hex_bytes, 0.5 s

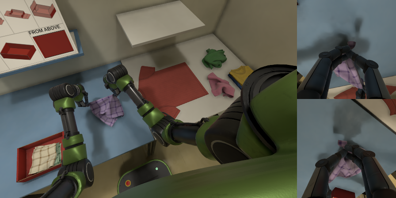R -204 744 477, 0 100 0, 85 0 -53, 0, tips 0 -7 145, 12 4 147, -12 3 146. L -370 743 401, 0 100 -1, 4 1 100, 0, tips 0 7 144, 12 0 145, -12 0 145. Base. Camera 842, 0 86 50, 100 0 0

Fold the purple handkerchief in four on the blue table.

7F57FB712800800800FEF8008008008008008008008008008017FD717800800800FFF800800800800800800800800800800800800
